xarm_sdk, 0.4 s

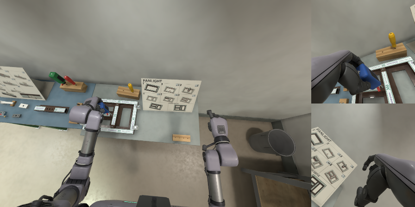R 401 -293 296, 61 -6 -79, 79 14 60, 31, tips 15 14 110, 24 78 111, 5 43 74, -11 40 66, -27 38 60. L 433 374 248, 1 -2 -100, -94 -35 0, 36, tips 15 -22 124, 23 -72 125, 5 -73 125, -12 -66 122, -32 -67 109. Base. Camera 216 4 944, 36 3 -93, 8 -100 0
right.set_servo_cartesian([401.5, -292.7, 296.0, 142.7, 7.4, 94.4])
right.set_gripper_position(277)
right.move_thumb(15.3, 14.5, 110.0)
right.move_index(23.7, 78.2, 110.6)
right.move_middle(5.0, 43.2, 73.8)
right.move_ring(-11.3, 40.0, 66.0)
right.move_little(-27.1, 37.7, 59.6)
left.set_servo_cartesian([432.6, 374.1, 248.1, 179.9, -1.2, -69.6])
left.set_gripper_position(315)
left.move_thumb(15.4, -21.9, 124.4)
left.move_index(22.8, -72.3, 125.4)
left.move_middle(5.0, -72.6, 125.4)
left.move_ring(-12.5, -65.8, 121.5)
left.move_little(-32.2, -66.6, 109.2)
base.move(0.0, 0.0, 0.0)

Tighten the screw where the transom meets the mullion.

right.set_servo_cartesian([401.9, -292.4, 295.9, 142.7, 7.4, 94.4])
right.set_gripper_position(275)
right.move_index(23.7, 78.3, 110.7)
right.move_ring(-11.4, 40.1, 65.5)
right.move_little(-27.3, 37.5, 58.9)
left.set_servo_cartesian([433.7, 375.1, 255.1, 179.9, -1.6, -66.6])
left.set_gripper_position(180)
left.move_thumb(20.7, -61.5, 109.1)
left.move_index(20.8, -46.5, 116.6)
left.move_middle(5.0, -56.7, 119.5)
left.move_ring(-12.6, -66.2, 121.5)
left.move_little(-32.5, -66.8, 109.2)
